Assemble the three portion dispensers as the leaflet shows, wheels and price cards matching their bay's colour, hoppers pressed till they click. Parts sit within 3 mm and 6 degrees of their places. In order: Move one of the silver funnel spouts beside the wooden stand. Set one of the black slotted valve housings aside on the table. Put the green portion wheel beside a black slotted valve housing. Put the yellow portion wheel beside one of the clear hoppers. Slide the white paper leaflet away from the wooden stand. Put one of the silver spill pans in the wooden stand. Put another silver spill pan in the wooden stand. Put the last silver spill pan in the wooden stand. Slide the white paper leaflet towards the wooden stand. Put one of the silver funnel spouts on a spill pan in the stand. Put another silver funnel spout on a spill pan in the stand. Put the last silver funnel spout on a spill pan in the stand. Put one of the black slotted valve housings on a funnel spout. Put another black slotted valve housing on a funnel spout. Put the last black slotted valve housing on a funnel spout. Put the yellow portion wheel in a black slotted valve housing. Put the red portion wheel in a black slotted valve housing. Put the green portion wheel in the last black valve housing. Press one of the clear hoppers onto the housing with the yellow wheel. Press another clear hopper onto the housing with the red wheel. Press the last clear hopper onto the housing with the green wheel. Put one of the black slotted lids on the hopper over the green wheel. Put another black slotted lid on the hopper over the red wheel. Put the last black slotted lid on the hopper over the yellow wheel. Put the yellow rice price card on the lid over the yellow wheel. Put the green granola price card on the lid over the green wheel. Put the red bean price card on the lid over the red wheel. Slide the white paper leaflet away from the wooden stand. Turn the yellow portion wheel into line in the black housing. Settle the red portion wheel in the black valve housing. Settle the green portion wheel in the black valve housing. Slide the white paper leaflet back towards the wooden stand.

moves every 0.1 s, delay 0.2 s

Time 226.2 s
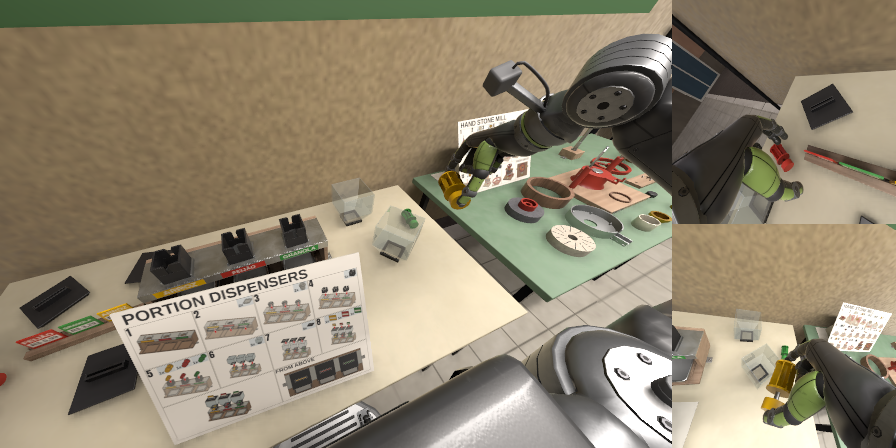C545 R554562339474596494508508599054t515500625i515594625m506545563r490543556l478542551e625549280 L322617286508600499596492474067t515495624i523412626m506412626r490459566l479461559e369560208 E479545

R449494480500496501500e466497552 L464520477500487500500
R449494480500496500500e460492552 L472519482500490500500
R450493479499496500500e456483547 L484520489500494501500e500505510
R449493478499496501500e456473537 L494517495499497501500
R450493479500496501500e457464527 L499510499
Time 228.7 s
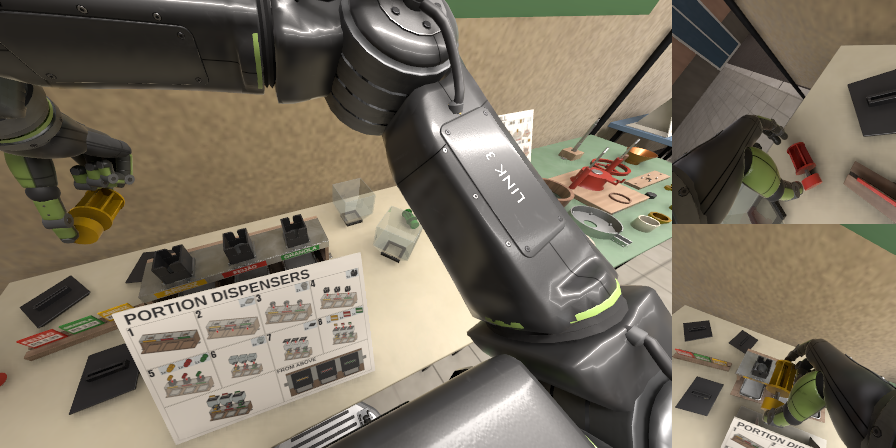C545 R416548307479597485473509596054t515500625i515594625m506545563r490543556l478542551e511508307 L303634275509600500600491498067t515495624i523412626m506412626r490459566l479461559e371566215 E479545

R477527535501496501500
R486540523501496501500 L501498499
R494550513501496501500
R500553505500496501500
R502554502500497501500e500535515
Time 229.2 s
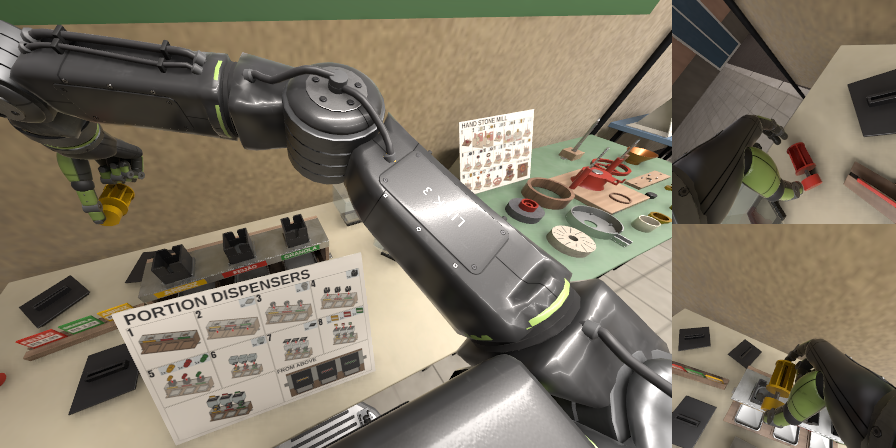C545 R403563324480596483466509593054t515500625i515594625m506545563r490543556l478542551e500522307 L303634274509600500600491498067t515495624i523412626m506412626r490459566l479461559e371566214 E479545

R502551500e498538512
R502544499500499500500e498536508
R502534499
R502523500
R502513500
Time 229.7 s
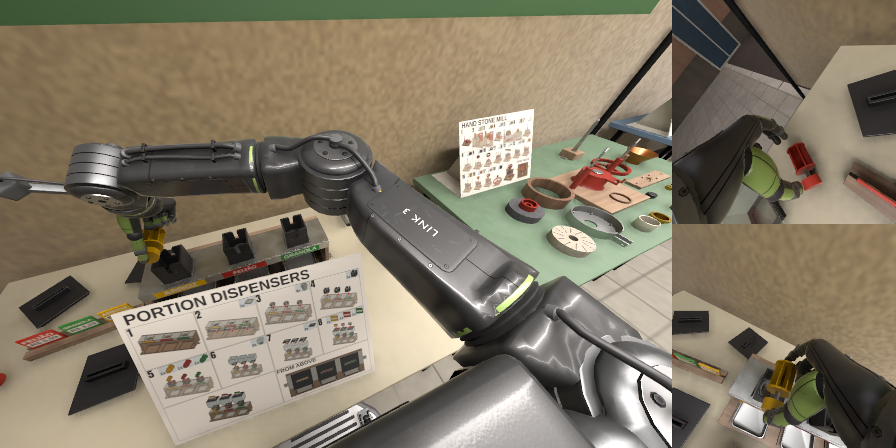C545 R403590325480596482462509592054t515500625i515594625m506545563r490543556l478542551e501540314 L303633274509600500600491498067t515495624i523412626m506412626r490459566l479461559e371565214 E479545

R502506500e497509499
hold
hold
hold
hold
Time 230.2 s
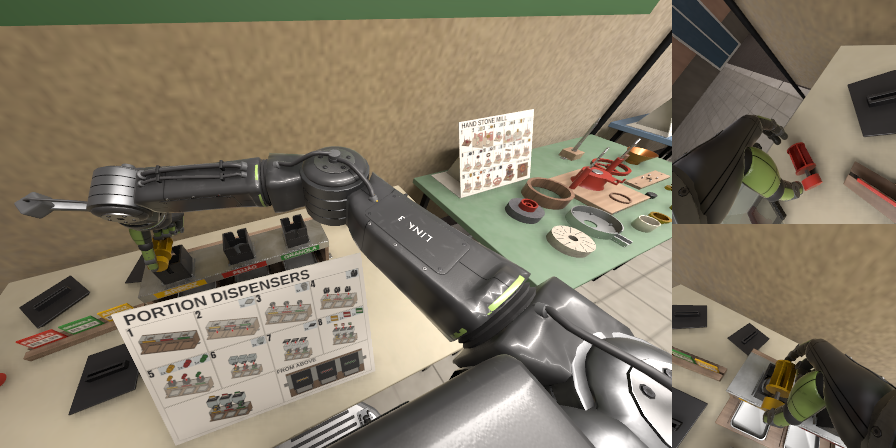C545 R403596325480596482462509592054t515500625i515594625m506545563r490543556l478542551e501546315 L303633274509600500600491498067t515495624i523412626m506412626r490459566l479461559e371566214 E479545

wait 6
R502499499
R503499499 L503497500
L504497500
R503499500t501512501i500486501
hold
hold
hold
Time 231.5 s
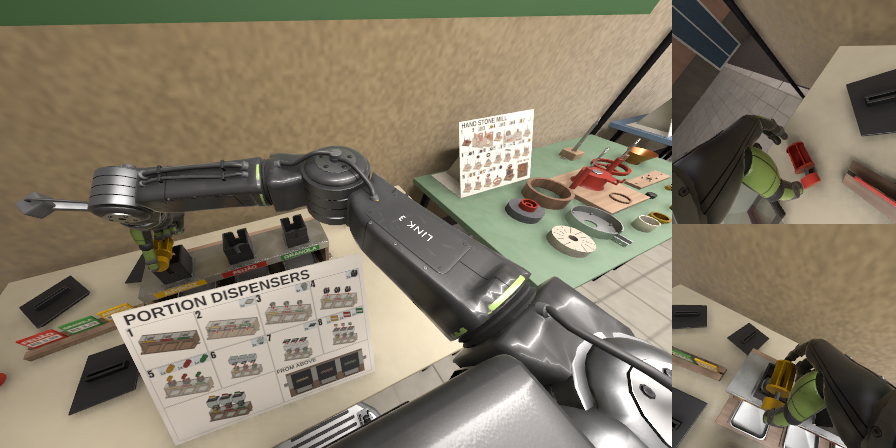C545 R403596325480596482462509592054t515500625i515594625m506545563r490543556l478542551e501546316 L304633275509600500600491498067t515495624i523412626m506412626r490459566l479461559e371565214 E479545

R501500498501500501500
R501501497502501502500
R501502498502502502500
R501503499e496506498
R502505499e497511499
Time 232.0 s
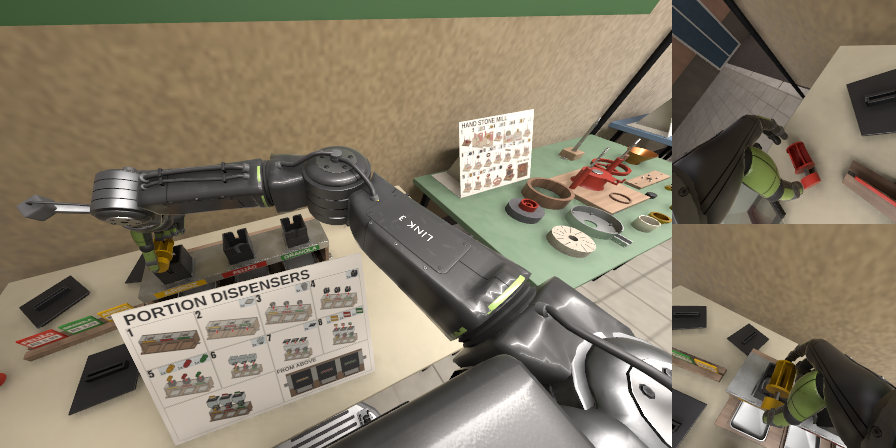C545 R403597325479596484462507592054t515500625i515593625m506545563r490543556l478542551e501546316 L304633275509600500600491498067t515495624i523412626m506412626r490459566l479461559e371565214 E479545

R502505500e497512499
R502504500e498508499
R502504500
R501504500
R501505500
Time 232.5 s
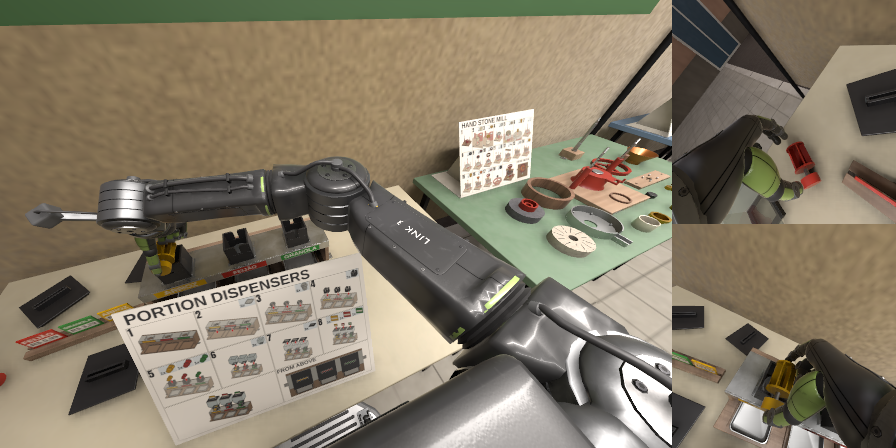C545 R403600325478596485463506593054t515500625i515593625m506545563r490543556l478542551e501550316 L304634275509600500600491498067t515495624i523412626m506412626r490459566l479461559e371566214 E479545

R501503499
R502504499
R502504499
R502504500
R501504500t499512501i501487501
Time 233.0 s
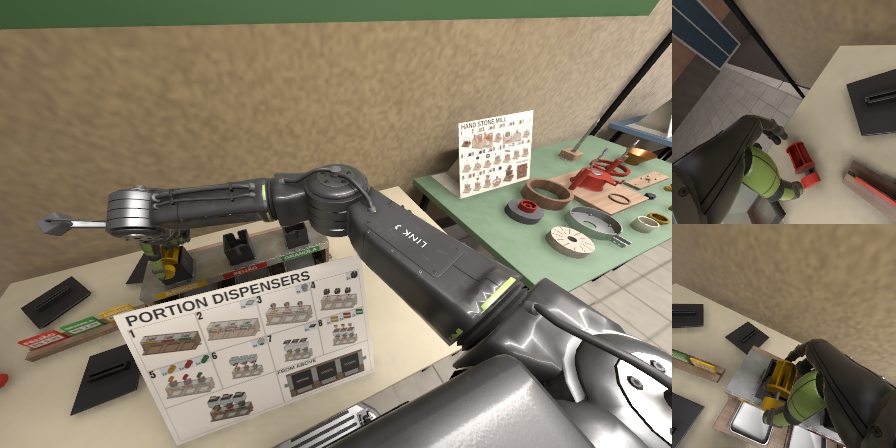C545 R403604325478596485463506593054t515500625i515593625m506545563r490543556l478542551e501553316 L304634275509600500600491498067t515495624i523412626m506412626r490459566l479461559e371566214 E479545

R501504500
R502504499
R502504499
R502504499
R502504499
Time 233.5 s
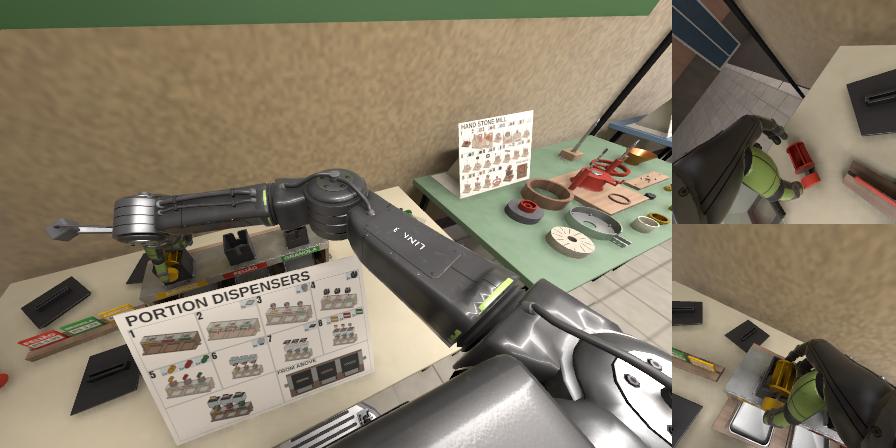C545 R403607325478596485463506593054t515500625i515593625m506545563r490543556l478542551e501555316 L304634275509600500600491498067t515495624i523412626m506412626r490459566l479461559e371566214 E479545

R502504499
R502504500
R501502500e496508497
Re498505498
R502500499
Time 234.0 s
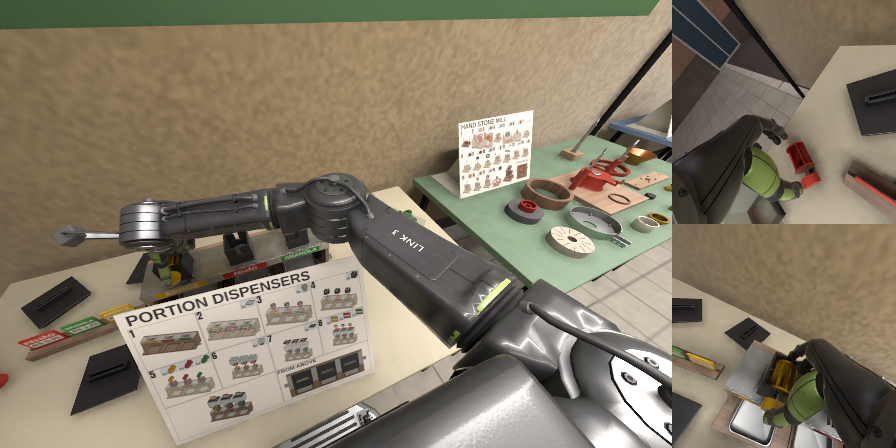C545 R403610325478596485463506593054t515500625i515593625m506545563r490543556l478542551e501557316 L304634275509600500600491498067t515495624i523412626m506412626r490459566l479461559e371566214 E479545

R501499499
hold
hold
R502498500
hold
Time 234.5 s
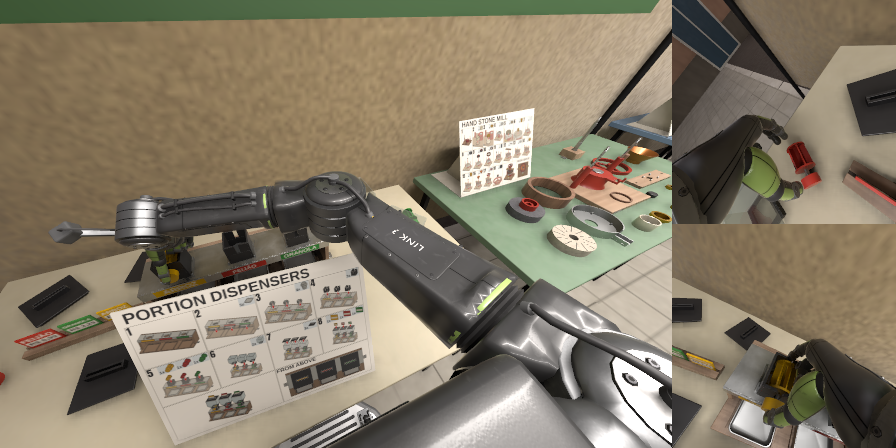C545 R403608325478596485463506593054t514500625i515593625m506545563r490543556l478542551e501556316 L304632275509600500600491498067t515495624i523412626m506412626r490459566l479461559e371565214 E479545

R502498499
Rt501511501i500488501
Rt500505501i500495501
Rt500499500i500501500
Rt500497500i500502500
Rt500496500i500504500
Rt500493499i500507499m500499504r500499502l500499501
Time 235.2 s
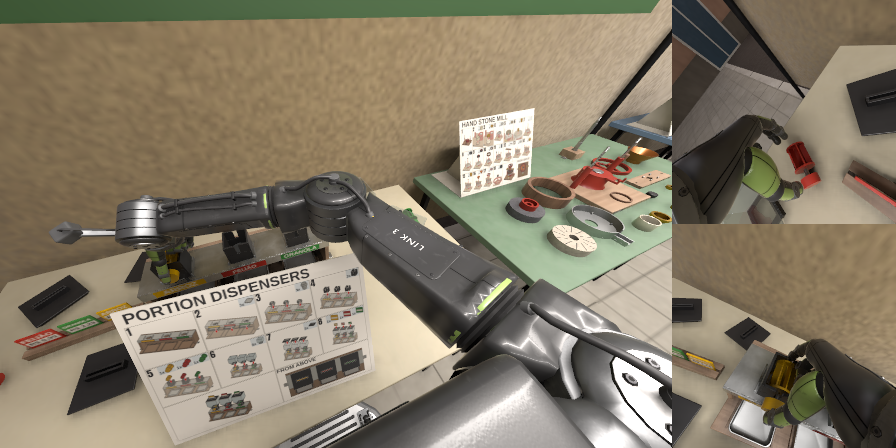C545 R403608325478596485463506593056t514499625i515594625m506545563r490543556l478542551e501556316 L304632275509600500600491498067t515495624i523412626m506412626r490459566l479461559e371565214 E479545

Rt500496500m500499507r500498506l501497503
Ri500503500m500499507r500499505l501498506
Rt501500500m500500506r501498504l501499504
Rm500500505r500499505l500500502
Rl500500502
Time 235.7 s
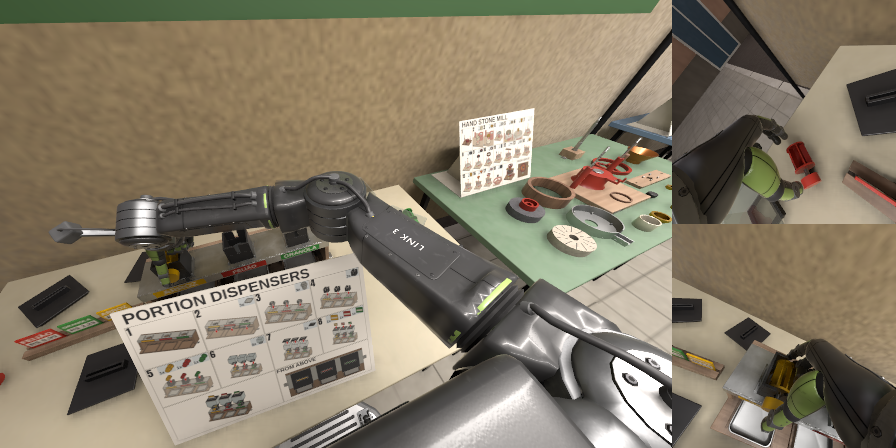C545 R403608325478596485463506593066t514492624i515602625m506543569r490541560l478540554e501555316 L304632275509600500600491498067t515495624i523412626m506412626r490459566l479461559e371565214 E479545

Rm500501504r500501503
hold
Rr500500501l501500502
Rr500500501
hold
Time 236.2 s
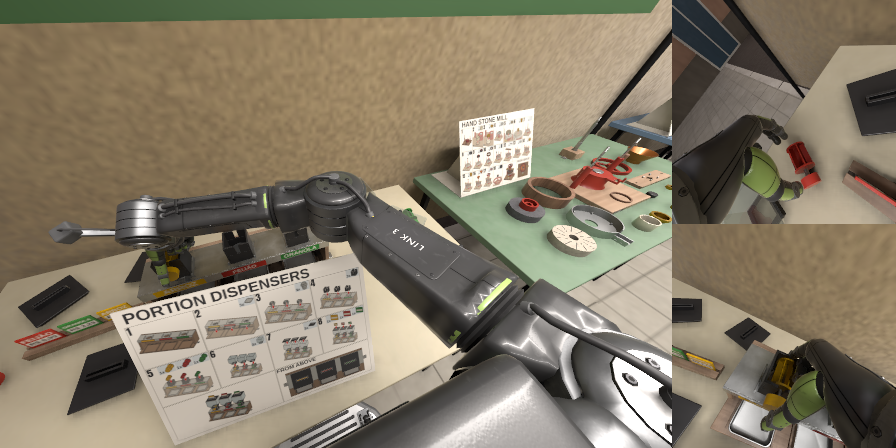C545 R403608325478596485463506593065t515492624i515602625m506544575r490540565l478540558e501555316 L304632275509600500600491498067t515495624i523412626m506412626r490459566l479461559e371565214 E479545

Lt500501500i500498500m500502499
Rm500500499 Lt500505500i498493500m499517493
Ri501499500 Lt500512500i494487500m499537475
Lt500515499i493486499m500539459
Lt500512498i496490498m499523461
Ri500501500 Li496495498m500507476
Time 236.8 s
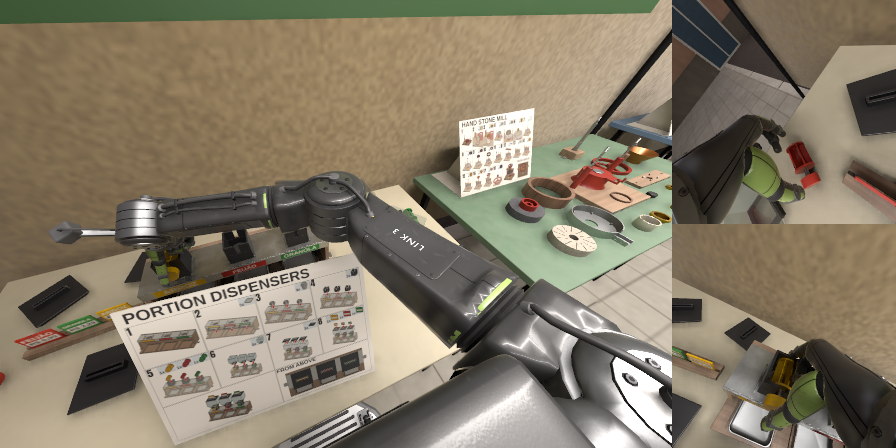C545 R403608325478596485463506593065t515492624i515601625m506544575r490540566l479540559e501555316 L304632275509600500600491498067t515503625i520401626m507441610r490459566l479461559e371565214 E479545

Lm501503492
Lm501502495
hold
Lm500500497
Rm501500499
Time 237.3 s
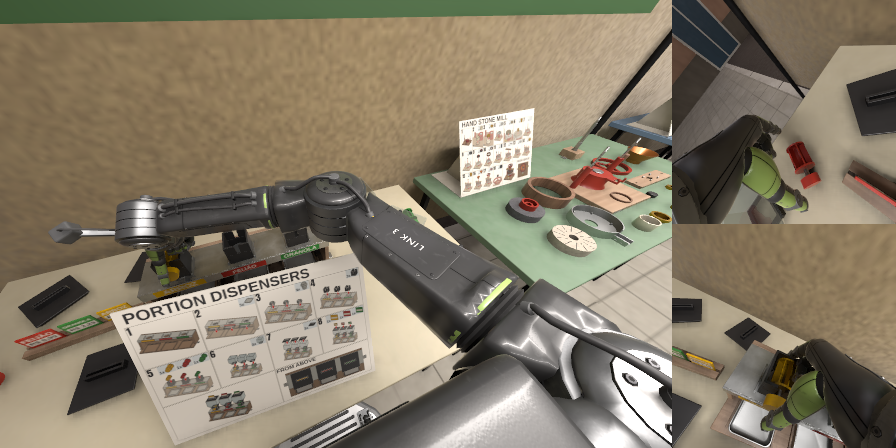C545 R403608325478596485463506593065t515492624i516602625m506544575r490540566l479540559e501555316 L304632275509600500600491498071t515512623i515394624m506457576r490459566l479461559e371565214 E479545

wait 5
Rm499501501
hold
hold
hold
hold
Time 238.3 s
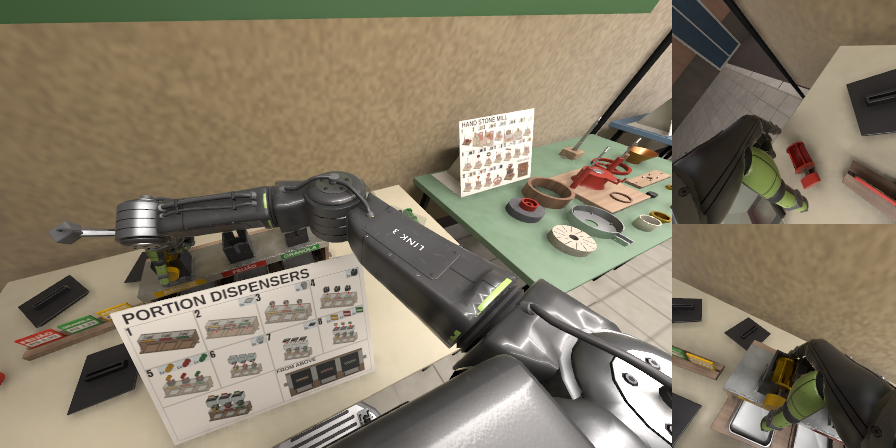C545 R403608325478596485463506593065t515492624i516602625m506544574r490540566l479540559e501555316 L304632275509600500600491498071t515512623i515394624m506457574r490459566l479461559e371565214 E479545

Ri499499500m500500501
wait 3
L502500500t500497501i500503501
L502508500
L502517499
Rm500500499 L502522499
L502522500t500492501i499507501
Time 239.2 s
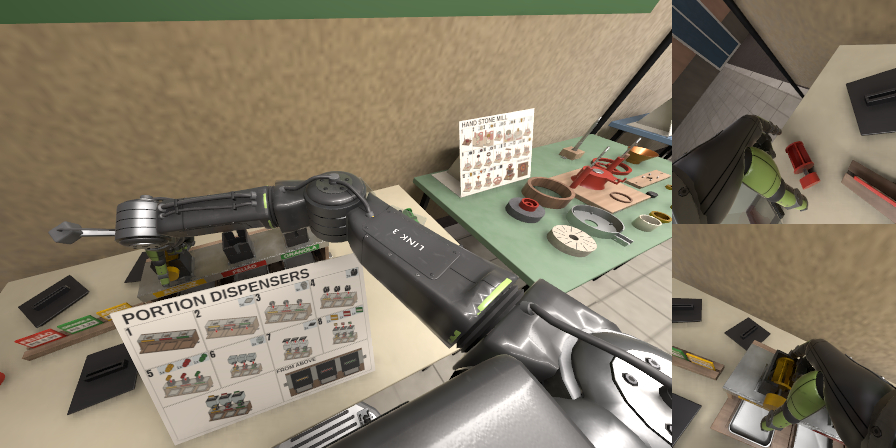C545 R403608325478596485463506593065t515492624i515601625m506544575r490540566l479540559e501555316 L304634275509600500600491498068t515510623i515397625m506457574r490459566l479461559e371566214 E479545

L502516499
L502509499i500506500
L502503499t500496500i500504500
Rm500500501 Lt500496500i500504500
Lt500499500i500502500
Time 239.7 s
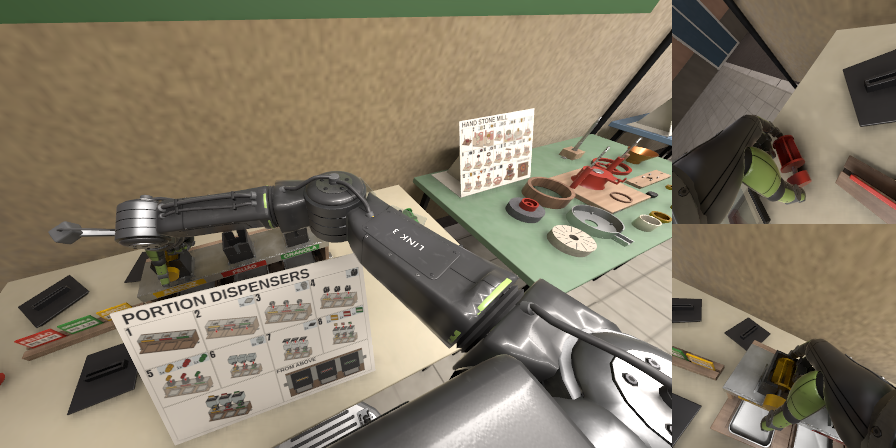C545 R403608325478596485463506593065t515492624i515601625m506544574r490540566l479540559e501555316 L304644275510600500600490498056t515502625i515404626m506457574r490459566l479461559e372570217 E479545

Lt500495501i500506501m500500499r500500499l500500499
Lt500490501i501511501m500500497r500500497l500500497
L501498500t500488501i501512501l501500497
Lt500488501i501513501m500500497r500500497
Lt500488501m500500497r500500497l501499497
Lm500500497
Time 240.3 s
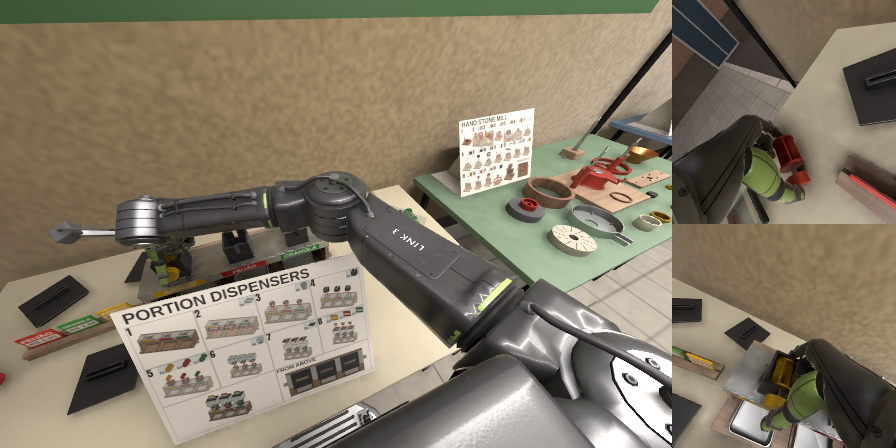C545 R403608325478596485463506593065t515492624i515601625m506543574r490540566l479540559e501555316 L304645275509600500600491498054t515500625i515406625m506457572r490459563l479461557e372570217 E479545

Lt501488501m500500497r500500497
R501498500 L502497499m500500497r500499497l500500498
R501490499 L502489499
R503479500 L501478499i500512501m500500497r500499497l500499498
R510469503 L501464500501503501500e496484493
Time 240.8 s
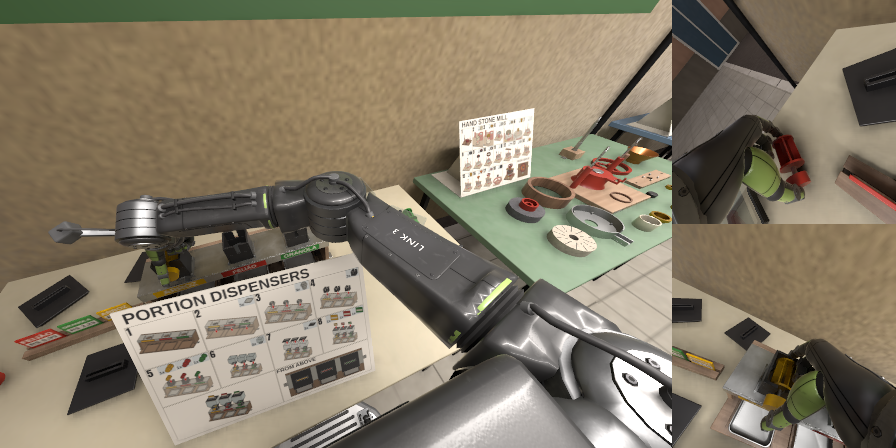C545 R403608325478596485463506593065t515492624i515601625m506543574r490540566l479540559e501555316 L304645275509600500600491498053t515500625i515406625m506457567r490459559l479460554e372570217 E479545

R520466507t500499500i500501500 L505455501500506500500
R534473514500501499500 L518456507500508500500m500499498r499499499l500499499
R545486520500501498500t500499500 L532464515500510500500
R550491523500501498500 L541470519500511500500
R550492523500501498500e542495518 L546476521500511500500
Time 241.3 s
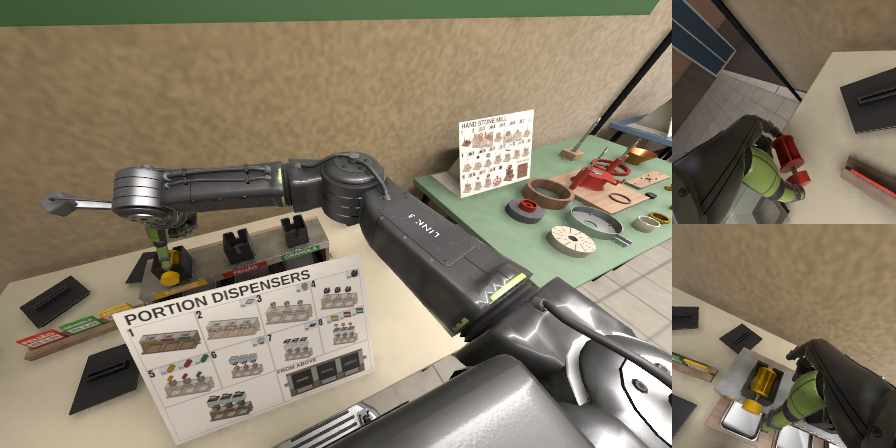C545 R411595329478596485464506593067t515491624i515602625m506544575r490540566l479540559e509549322 L307628276509600500599491490054t515500625i515406625m506456564r490458556l479459551e371563210 E479545

R550491523500501497500e541491514 L548479522500511499500
R549491523500501497500 L548479523500511499500
R549492522500501498500 L548479522500511499500
R549491522501501498500 L548478522500511500500e499494508
R550492522501501497500 L548478523500511500500e499495513
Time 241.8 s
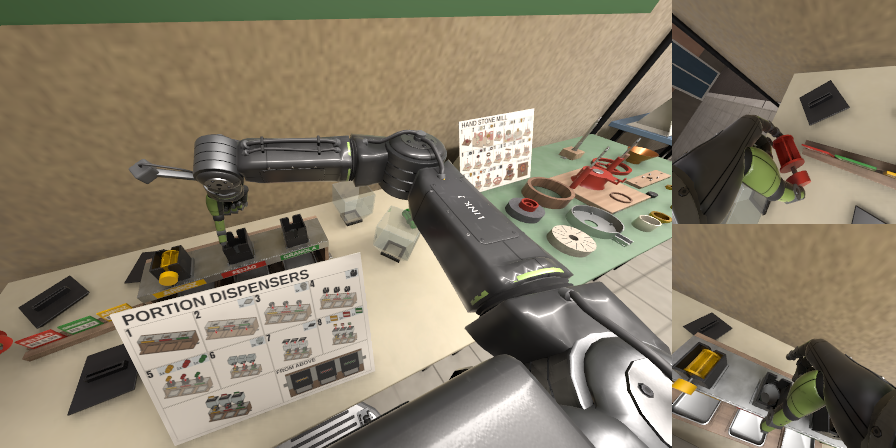C545 R437591342482597486466507594067t515491624i515602625m506544575r490540566l479540559e532546331 L331614288508600498595491470054t515500625i515406625m506456563r490458556l478458551e370559206 E479545

R550493523 L548478523500511499500
R549495522500501498500 L547479521500511499500
R549495522500501497500e539498496 L547479521500511499500
R550496523500501497500e538498494 L548479522500511499500
R549498522500501498500e538501492 L547479522500511500500
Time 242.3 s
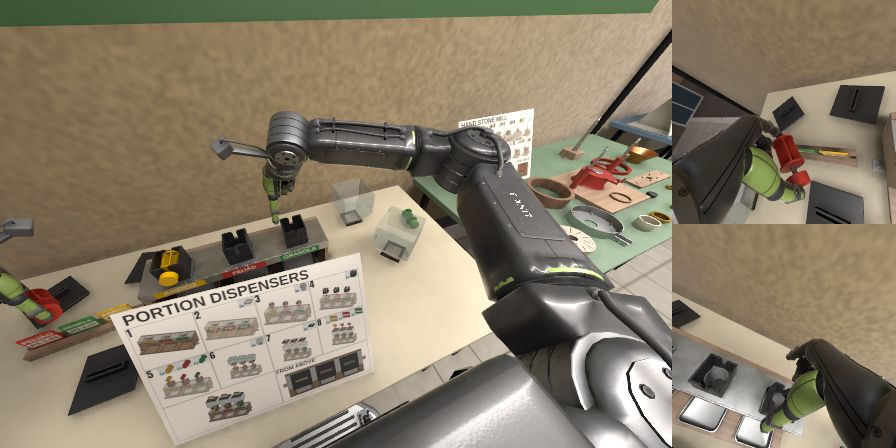C545 R463587355485598488468507595067t515491624i515602625m506544575r490540566l479540559e556546333 L356603300507600496587492451054t515500625i515406625m506456563r490458556l478458551e369558212 E479545

R550500523500501498500e538502490 L548478522500511500500
R550502523500501498500 L548479521500510500500
R550504523501502498500 L547478522500511500500
R549505522501501498500 L547479522500511500500
R548506522500501498500 L547480521500511499500
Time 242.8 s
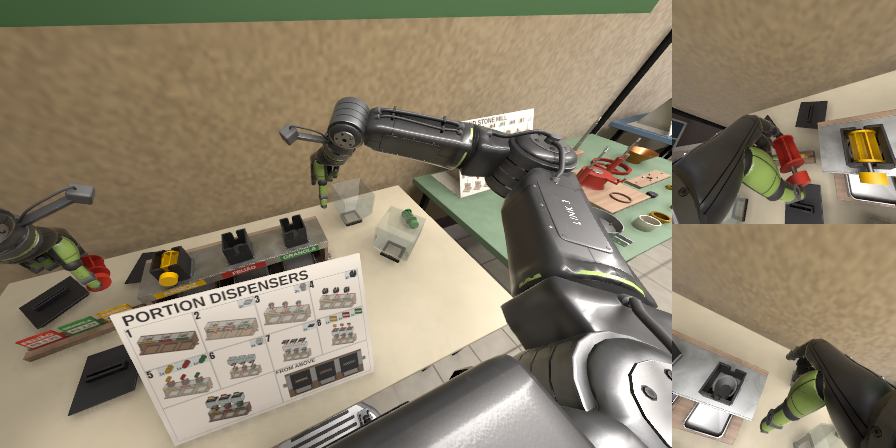C545 R490587368489599488470508595067t515491624i515602625m506544575r490540566l479540559e577546328 L381592312506600495575492434054t515500625i515406625m506456563r490458556l478458551e370558227 E479545

R548508522500501498500 L548482521500511499500
R548510521501501498500e521502487 L548487522500511500500e516492537
R548511521501501497500 L549493523500511500500
R547510521501502497500 L549502522500511500500
R547511522 L548509522500511500500
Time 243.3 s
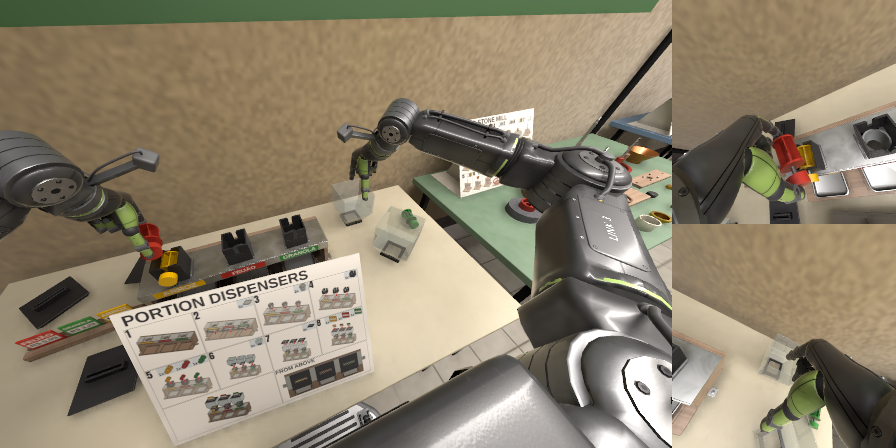C545 R517592381492599489472509596067t515491624i515602625m506544575r490540566l479540559e592549321 L407583325505600493559491420054t515500625i515406625m506456563r490458556l478458551e376554247 E479545

R546511522501501498500 L545513521500511500500
R547511521501501498500 L542516519500510499500
R546511521501501498500 L529518512501507499500e515507516
R548511521501501497500 L516519506501504500500
R546511521501501497500 L506514502
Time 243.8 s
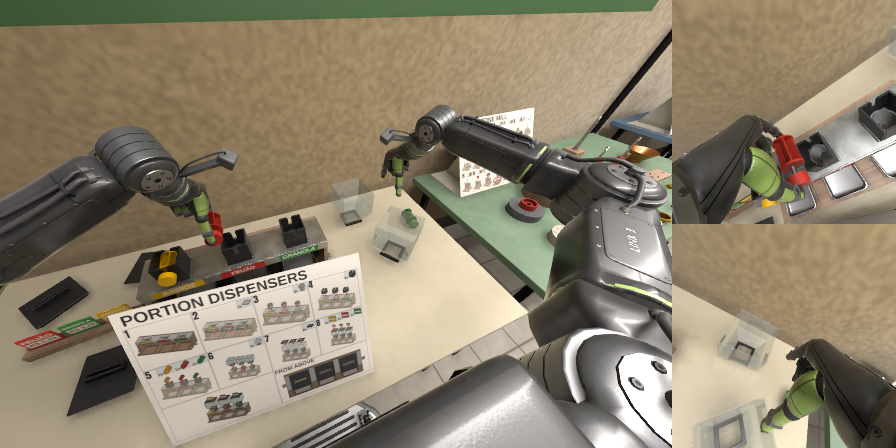C545 R546600395496599490475509596067t515491624i515602625m506544575r490540566l479540559e600552314 L434589338504600491540490409054t515500625i515406625m506456563r490458556l478458551e389557266 E479545

R544514520500502498500 L501510499
R534524515501502498500
R523538510501501497500 L499500499
R511546505501501498500
R503546501501501499500e493514504
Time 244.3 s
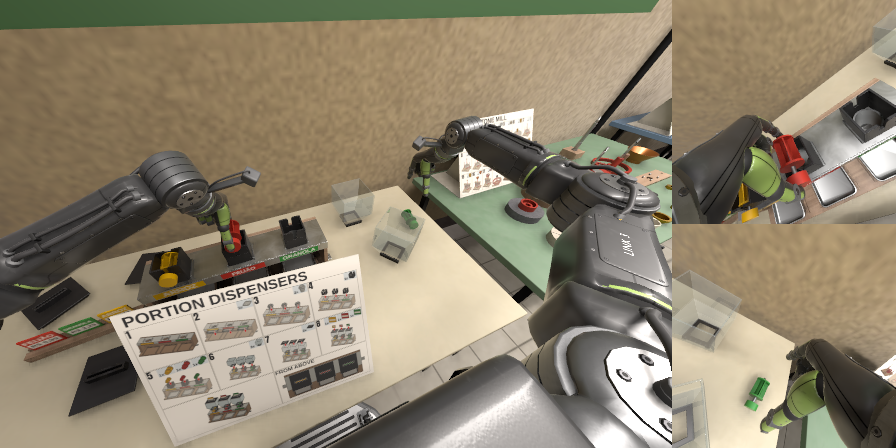C545 R567609406500600490478509597067t515491624i515602625m506544575r490540566l479540559e599556315 L437596339503600491538491408054t515500625i515406625m506456563r490458556l478458551e390561267 E479545

R500538499
R499526498 L499498498
R499517498
R499509499
R499503499
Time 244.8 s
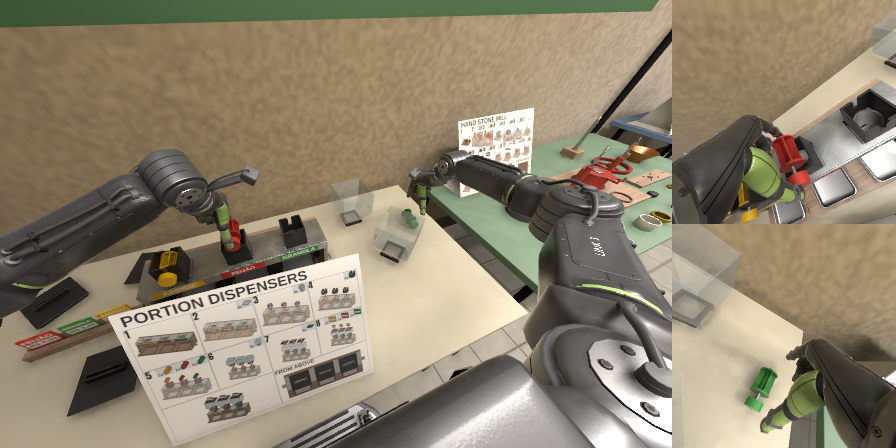C545 R570632407502600491479509597067t515491624i515602625m506544575r490540566l479540559e596563317 L437595339503600492538491408054t515500625i515406625m506456563r490458556l478458551e390560267 E479545

hold
R499498498
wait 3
R499498498 L499499498
R498498498 L498500498t499488500m500499500
hold
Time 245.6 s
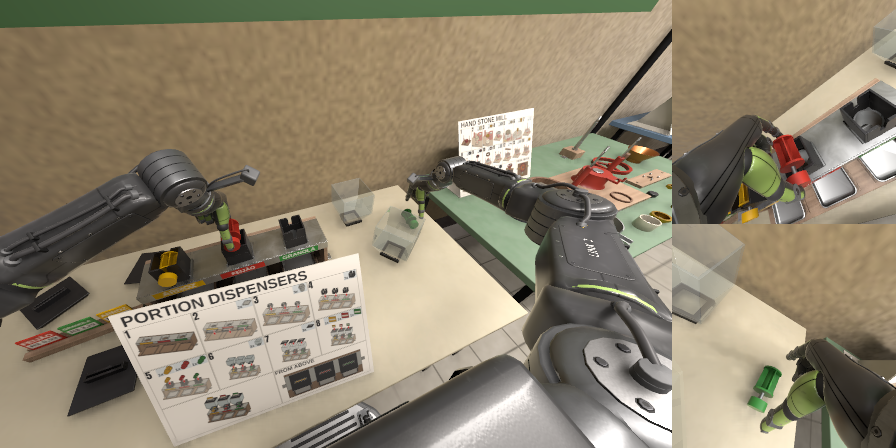C545 R570634407502600491479509597067t515491624i515602625m506544575r490540566l479540559e595564317 L437595339503600492538491408054t515500625i515406625m506456563r490458556l478458551e390560267 E479545

L498499498
hold
hold
L500499499
L501500499502501500500
L501501498t501489501i501513501
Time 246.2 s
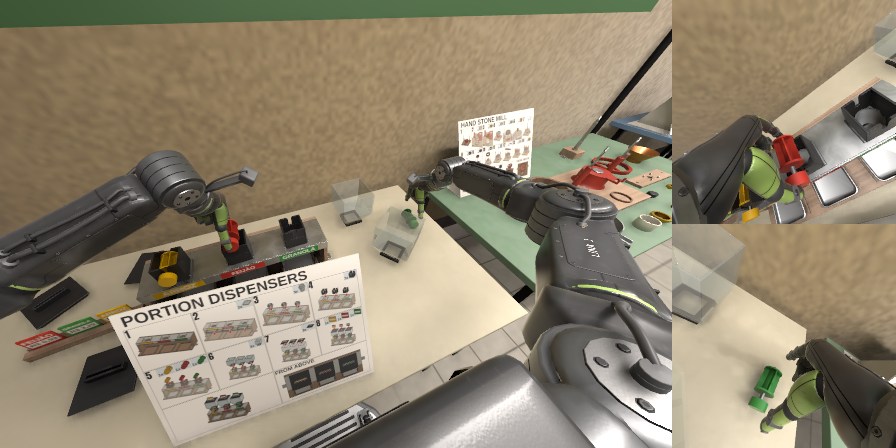C545 R570634407502600491479509597067t515491624i515602625m506544575r490540566l479540559e596564317 L436595339503600492538491408054t514500624i515406625m506455563r490458556l478458551e390560266 E479545

L499503498
L499504499501500500500
L499505499
L500505498
L500505499
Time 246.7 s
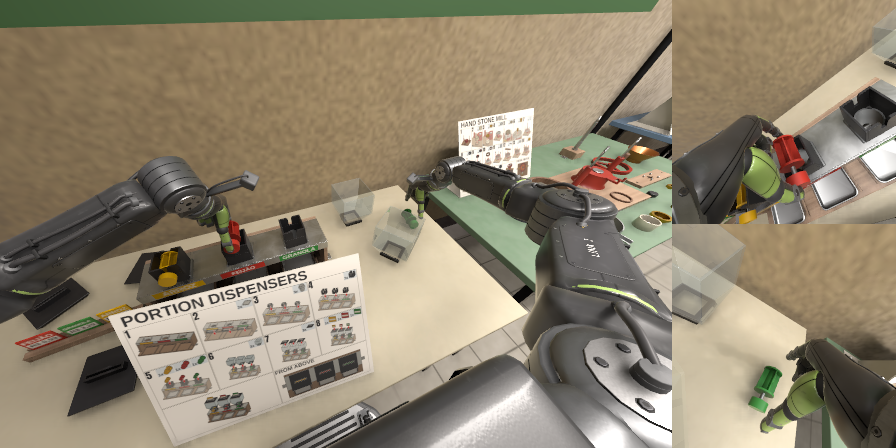C545 R570634407502600491479509597067t515491624i515602625m506544575r490540566l479540559e595564317 L437597339503600494537493408054t514500624i515406625m506455563r490458556l478458551e389562266 E479545

L499504499
L499504499
L499504499
L499504499t502488501i500512501
L500504499
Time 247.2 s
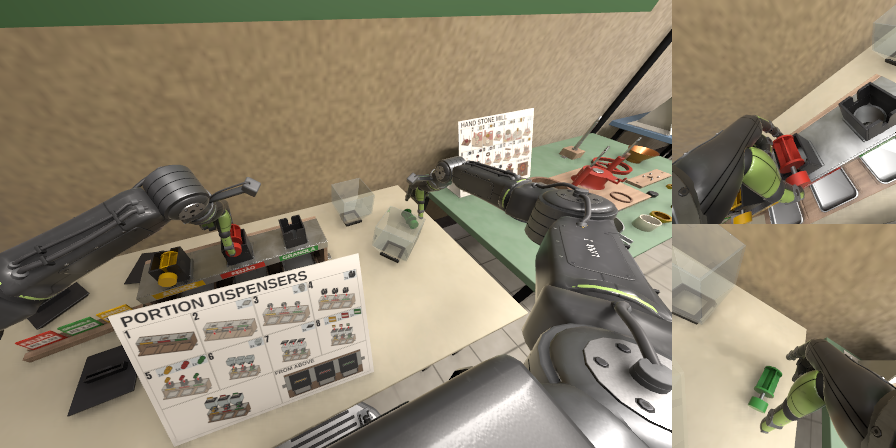C545 R570634407502600491479509597067t515491624i515602625m506544575r490540566l479540559e595564317 L437600339503600494537493407054t514500624i515406625m506455563r490458556l478458551e389563265 E479545

L500505499
L499505498
L499504498
L500504499
L500504499
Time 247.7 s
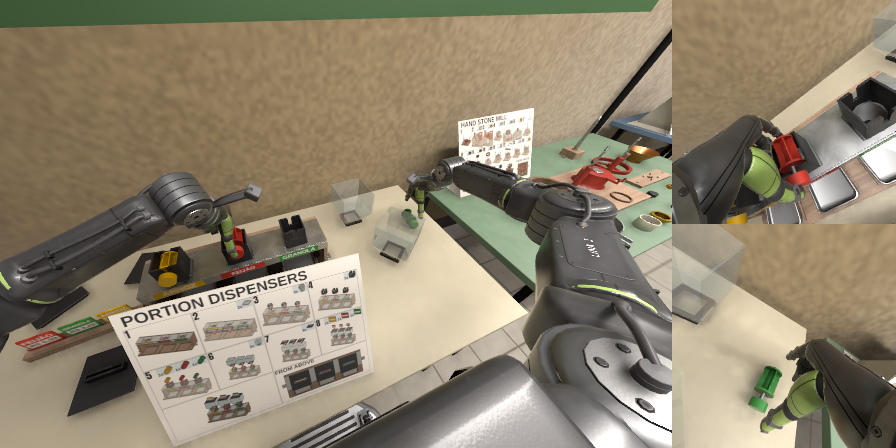C545 R570634407502600491479509597067t515491624i515602625m506544575r490540566l479540559e595564317 L437603339503600494537493408054t516500624i515406625m506455563r490458556l478458551e389565265 E479545

L500505499
L499505499e501500501
L499504499e501500501
L499504498e501500501
L500504498500500500500e501501501
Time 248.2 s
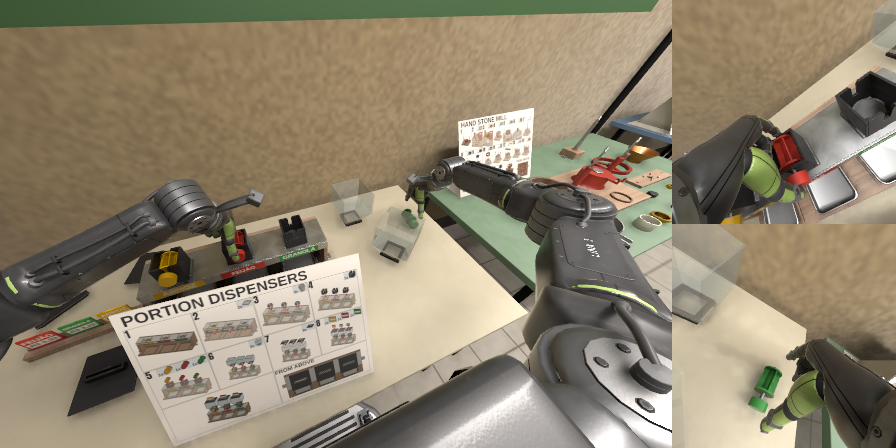C545 R570634407502600491479509597067t515491624i515602625m506544575r490540566l479540559e595564317 L437606339503600494537493407054t516500624i515406625m506455563r490458556l478458551e389566265 E479545

hold
hold
hold
hold
hold
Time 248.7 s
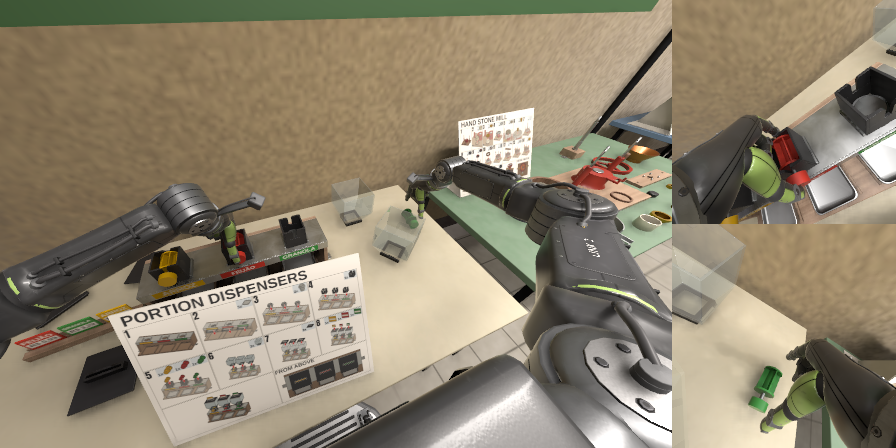C545 R570634407502600491479509597067t515491624i515602625m506544575r490540566l479540559e596564317 L437608339503600494537493408054t515500624i515406625m506455563r490458556l478458551e389566265 E479545

Lt500493501i501508501
Lt500499500i500501500
Lt500502500i500498500
Lt500503500i500496500
Lt500507500i500493500m500501502r500501501l500501501
Lm500501505r500503503l501503503
Lm500500506r500502506l500502505
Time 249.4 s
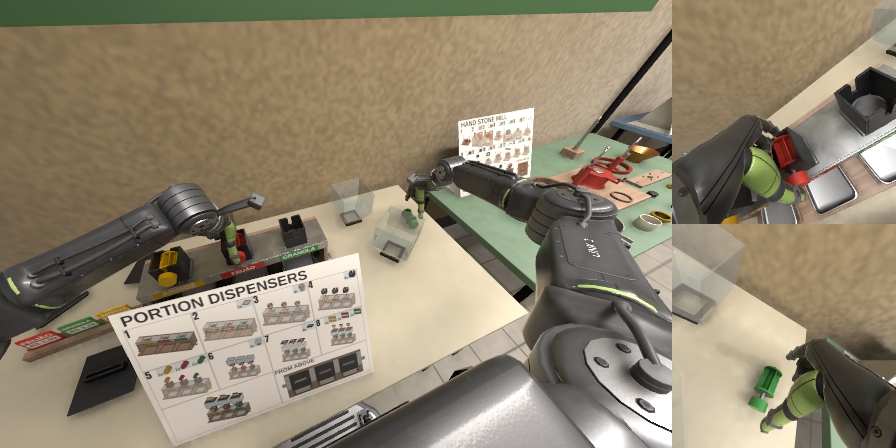C545 R570634407502600491479509597067t515491624i515602625m506544575r490540566l479540559e596564317 L437608339503600494537493408059t515503624i515402625m506455563r490458556l478458551e389566265 E479545

Lm500500506
Li500501500m500500505l500500502
Lm500501505r500500502l501500502
Lr500500502
Ll501500502
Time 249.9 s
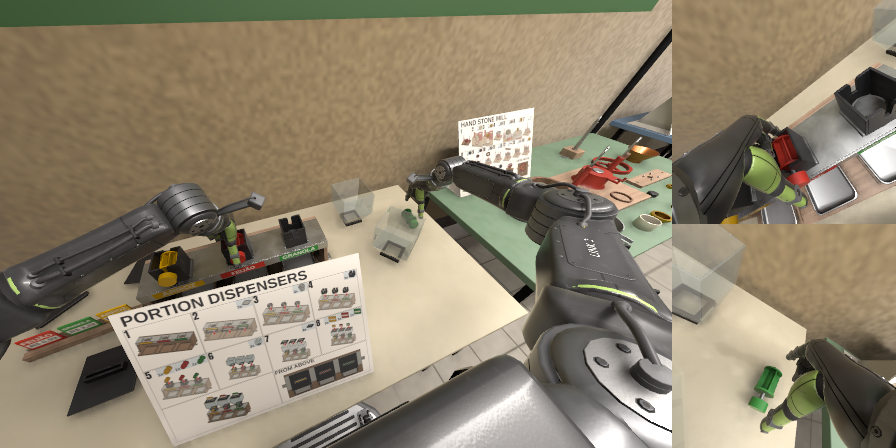C545 R570634407502600491479509597067t515491624i515602625m506544575r490540566l479540559e596564317 L437608339503600494537493408066t515508624i515399625m506456572r490460562l478461556e389566265 E479545

Lr500500502l500500502
R499500499 Lr500500502
R499506498 Lr500500502
R500513498 Ll501500501
R500519498
R500520499
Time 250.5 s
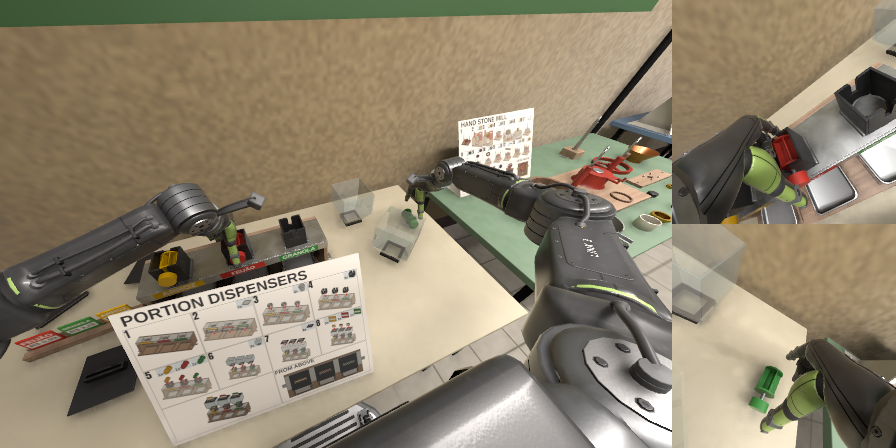C545 R570635407502600491479509597067t515491624i515602625m506544575r490540566l479540559e595564317 L437608339503600494537493408065t515508624i515399625m506456574r490460565l478461559e389566265 E479545

R500516499
R500511499t500505500i500495500
R499507498
R499503498t500505500i500495500
Rt500505500i500495500
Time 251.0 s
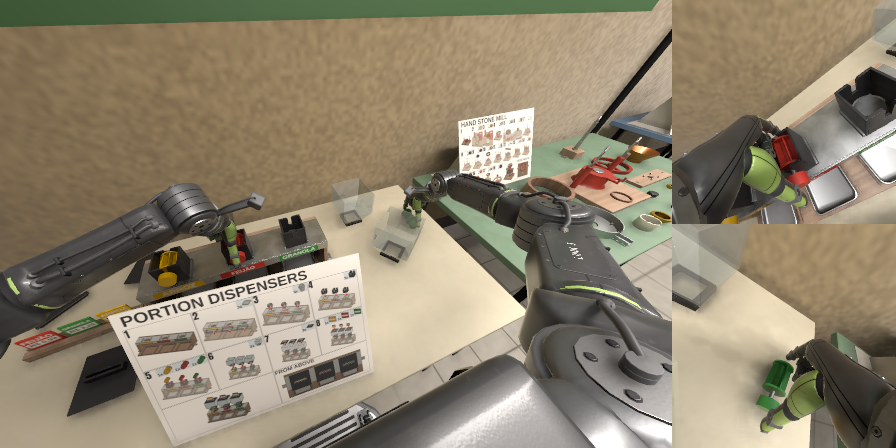C545 R570645407502600491479509597065t515492624i515600625m506544575r490540566l479540559e592569318 L437608339503600494537493408065t515508624i515399625m506456574r490460566l479461560e389566264 E479545

R499499499t500506500i500494500
R499499499500500499500i500494500
Rt500504501i500496501m500500499
Rt500508501i501492501m500500497r500500498l500500499
Rt500513501i501488501r500500497l500500497
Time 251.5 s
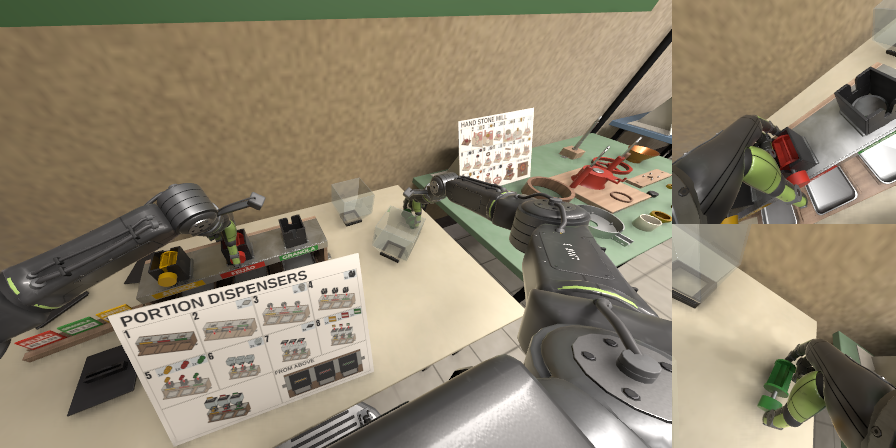C545 R570646407502600491479509597055t515498624i515594625m506544575r490540566l479540559e592570318 L437608339503600494537493408065t515508624i515399625m506456574r490460566l479461560e389566265 E479545

Ri501488501m500500497
Rt500514501i500487501m500500497r500500497
Rm500500497r500500497l501501498
Rt501513501m500500497l501501498
R500495498m500500497r500500497l501501498 L499496499
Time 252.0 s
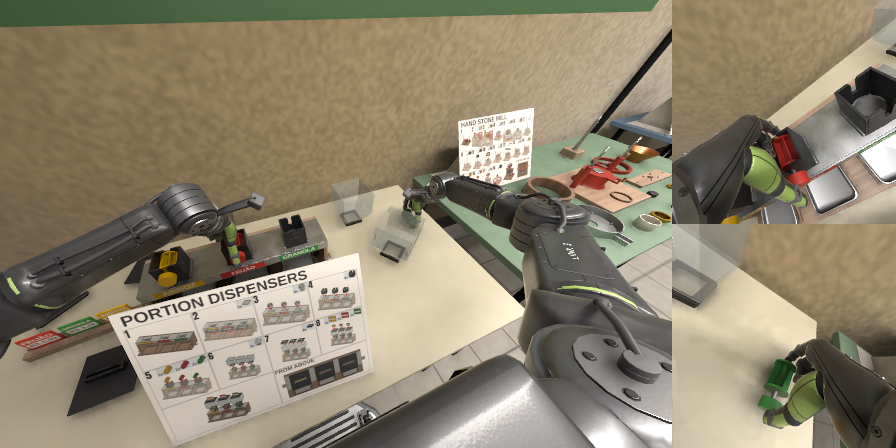C545 R570646407502600491479509597054t515500624i515593625m506544571r490540563l479540556e592570318 L437608339503600494537493408065t515508624i515399625m506456574r490460566l479461560e389566265 E479545

R500486498i501486501m500500497l500500498 L499487499
R499474498m500500497r500501497l500500498 L500475499
R499461498e508482499 L500462498
R499451498500499500500t500513501m500501497r500501498l500501498e509478497 L493460494
R498446497500498500500e509479496 L476472485
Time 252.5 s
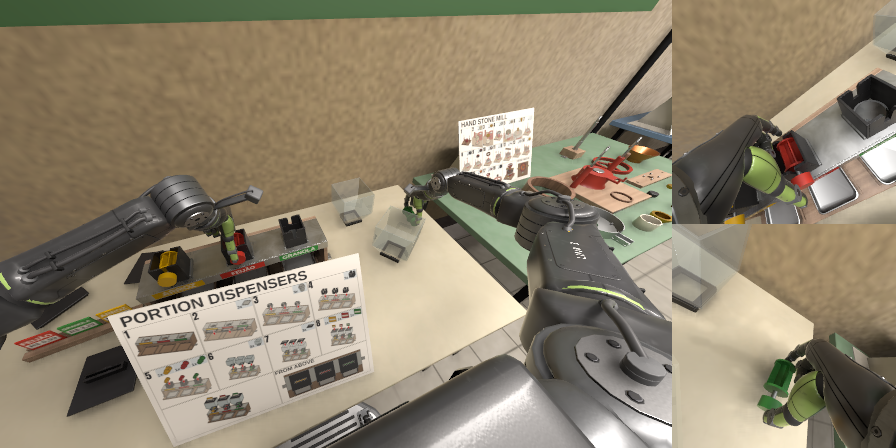C545 R570641407502600491479509597054t515500624i515593625m506544566r490540559l479541553e594567317 L437602339503600494537493408065t515508624i515399625m506456574r490460566l479461560e389564265 E479545

R493446495500498500500r499501498 L460488476501500501500
R484447491500498500500 L453497472
R476450487500498500500 L451500471
R470456483500498500500 L452501471
R466462481499498500500 L453501471
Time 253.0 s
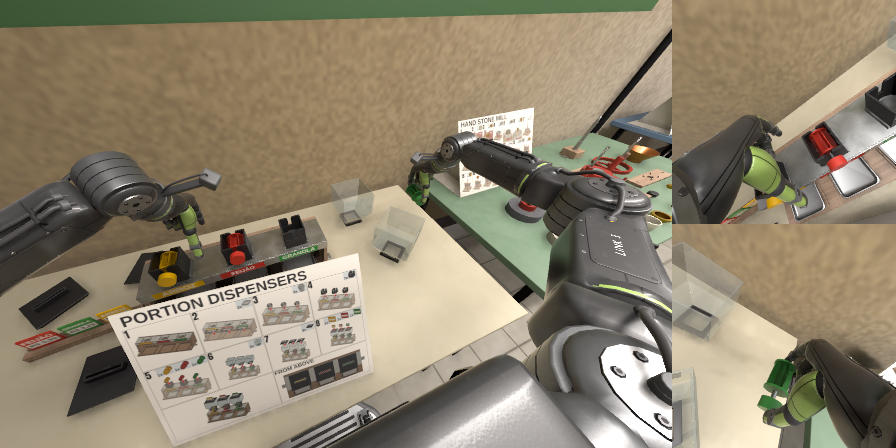C545 R567614405503600492476509597054t515500624i515593625m506545563r490542556l478542551e599556315 L422591331502600495537495407065t515508624i515399625m506456574r490460566l479461560e380559253 E479545

R462468479499498500500 L454502471501500500500e483498450
R457473476500497500500 L453502469e487495450
R454481474500497500500e493491505 L454502468e491496451
R452489474 L455502467500500501500e495496453
R451494474499498501500 L455502467501500501500e498493453
